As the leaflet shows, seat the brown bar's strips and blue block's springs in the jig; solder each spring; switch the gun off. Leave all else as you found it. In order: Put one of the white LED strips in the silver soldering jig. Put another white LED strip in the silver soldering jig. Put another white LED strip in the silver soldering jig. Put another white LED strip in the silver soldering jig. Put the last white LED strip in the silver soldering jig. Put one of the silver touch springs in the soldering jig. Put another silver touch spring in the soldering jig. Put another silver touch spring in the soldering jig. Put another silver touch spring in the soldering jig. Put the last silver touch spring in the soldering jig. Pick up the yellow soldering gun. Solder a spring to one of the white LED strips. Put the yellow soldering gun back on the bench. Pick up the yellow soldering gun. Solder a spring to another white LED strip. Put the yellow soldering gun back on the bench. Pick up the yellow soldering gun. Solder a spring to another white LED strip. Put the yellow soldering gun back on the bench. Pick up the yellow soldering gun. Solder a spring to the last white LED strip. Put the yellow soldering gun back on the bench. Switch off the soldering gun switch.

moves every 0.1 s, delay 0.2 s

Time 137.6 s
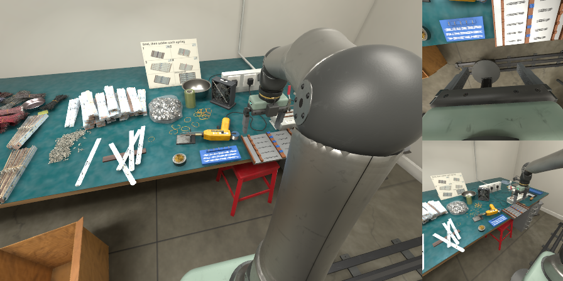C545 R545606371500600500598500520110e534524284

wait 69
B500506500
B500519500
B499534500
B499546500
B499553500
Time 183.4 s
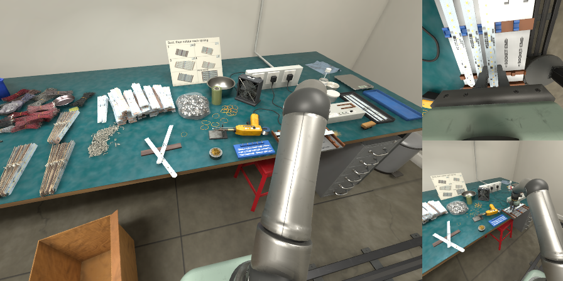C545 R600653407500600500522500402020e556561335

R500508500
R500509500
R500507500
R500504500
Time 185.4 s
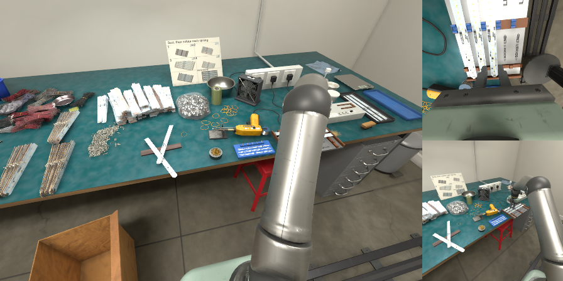C545 R597643407500600500524500403024e553556333

R440499503499485500500
R441499502499486500500e479490493
R441500503499486500500
R441500503500485501500
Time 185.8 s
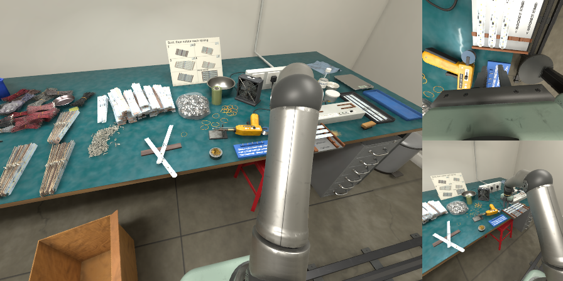C545 R574637408500600499543499410024e543549329

R440500503500485501500
R441500503499486500503
R440500503499486500500
R440500503499486501500
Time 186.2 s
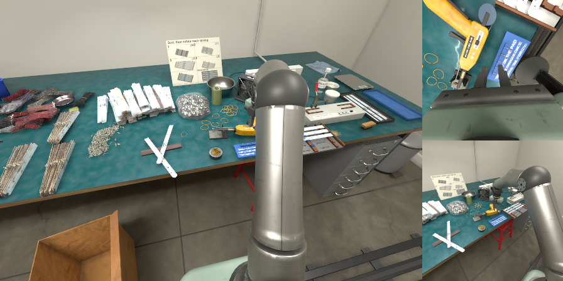C545 R547637409500600498562499422024e533547327

R440500503499485501500
R441500503500485501500
R441500502500486501500
R441500503500486501500
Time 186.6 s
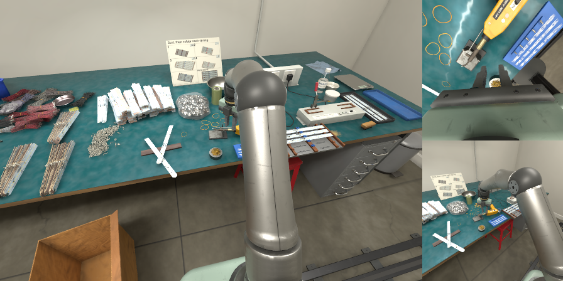C545 R520637411500600497578498438027e524548327

R441501503499485501500
R441500503499485500500
R440500503500486500500
R440500503500486501500
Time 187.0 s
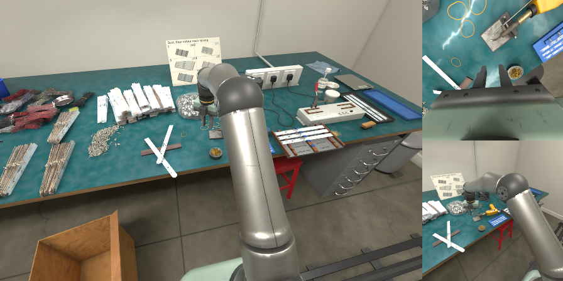C545 R494637412500600496590499457027e514552330

R441501503500486501500
R442503503500486501500
R445511503499486501500
R453522503499489501500
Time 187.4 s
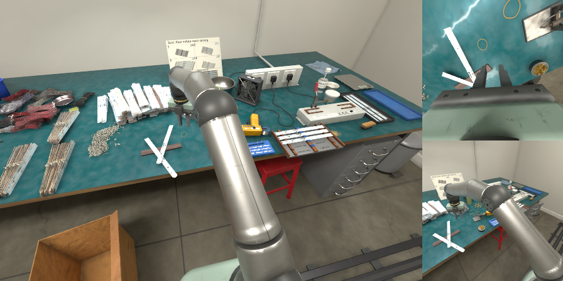C545 R467637413500600496597499478027e502562334

R469529502500493501500
R486529501501496501500
R496523501
R499516501500500500500
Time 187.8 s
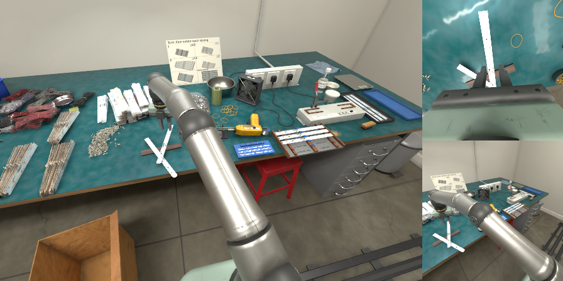C545 R447645414500600494600500495027e491579339

hold
R501502500
hold
hold
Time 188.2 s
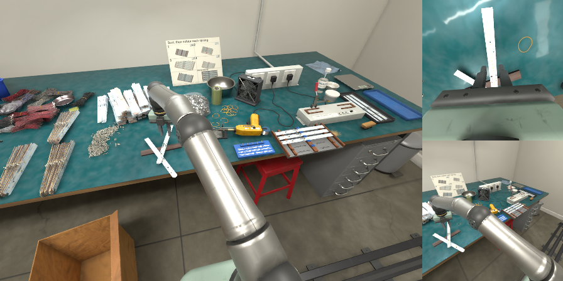C545 R446653415500600495600500496027e490582340

hold
hold
hold
hold
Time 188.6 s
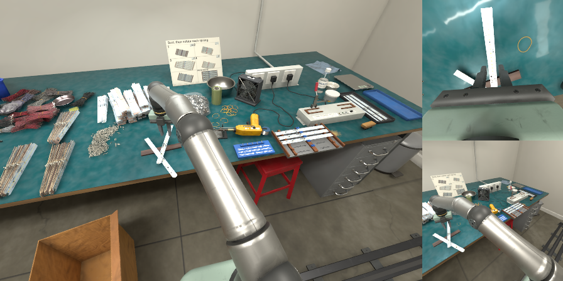C545 R446652415500600495600500496027e490581340

hold
R500502500
R500509500
R500516500
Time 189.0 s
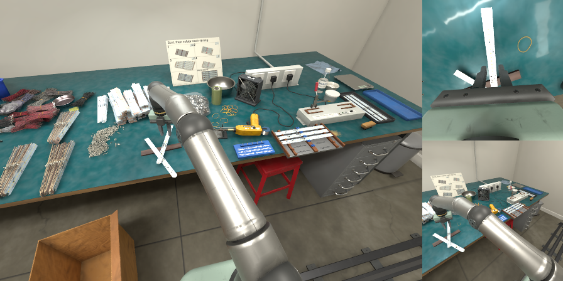C545 R446652415500600495600500496027e490581340

R500516499
R500512499
R500507500
R500503500
